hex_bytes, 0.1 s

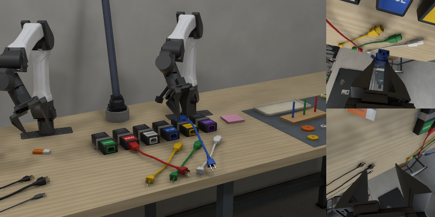R -426 597 1493, 49 80 -34, 83 -32 46, 75. L 58 604 1623, 32 74 -59, 88 -1 47, 26. Camera 719, 0 33 94, 100 1 0

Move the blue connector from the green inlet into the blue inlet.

8008008008008008000008DF80C8A97E2889805C86
